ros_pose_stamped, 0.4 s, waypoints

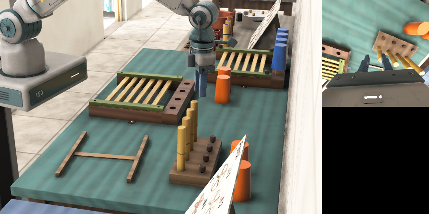R 701 20 965, -1 -1 -100, 62 -78 0, 35. Base. Camera 1252 -1343 1542, -41 82 -40, 89 45 0
pose: {position: {x: 0.7008, y: 0.0199, z: 0.9652}, orientation: {x: 0.944, y: 0.331, z: -0.006, w: 0.002}}
gripper: {position: 0.0351}
base: {forward: 0.0000, left: 0.0000, turn_left: 0.000}

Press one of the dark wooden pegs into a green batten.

pose: {position: {x: 0.7514, y: 0.0067, z: 0.9002}, orientation: {x: 0.942, y: 0.336, z: -0.002, w: 0.004}}
base: {forward: 0.0006, left: 0.0000, turn_left: -0.001}
